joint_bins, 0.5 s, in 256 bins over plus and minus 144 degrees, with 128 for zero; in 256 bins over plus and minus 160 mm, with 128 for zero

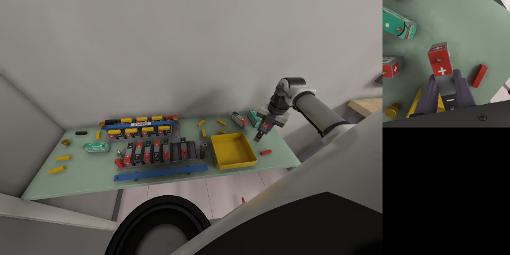R joints 115 103 -93 89 -78 88 44, 428 -525 81, -1 0 -100, -94 -34 1, 24. Torso joints 604. Base. Head -28 48. Camera 239 -37 543, 59 -31 -75, -47 -88 0

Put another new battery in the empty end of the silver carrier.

130 131 134 144 132 130 129 3 128 128 128 128 128 128
